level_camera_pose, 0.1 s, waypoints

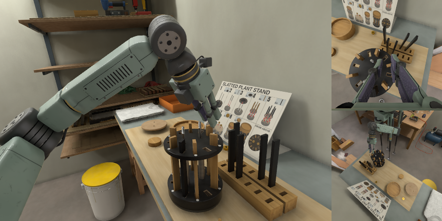R 102 183 480, 40 84 37, 68 0 -74, 21. Base. Camera 1272, -3 31 95, 100 9 0
R525546370540584537568500426021 B500500500

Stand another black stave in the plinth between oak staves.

R539549375537590524553501415021
